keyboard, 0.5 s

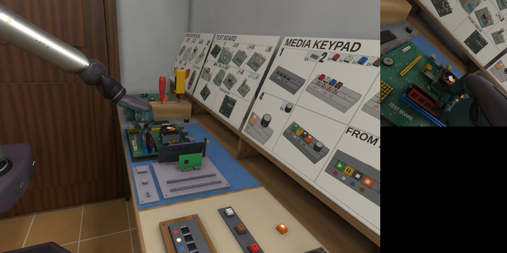R -142 307 688, 14 99 -3, 92 -12 36, 0, tips 15 40 124, 23 54 125, 7 53 125, -10 43 56, -22 42 51. Base. Camera 372, 2 38 92, 100 -6 0

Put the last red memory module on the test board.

> a1 f6 q1
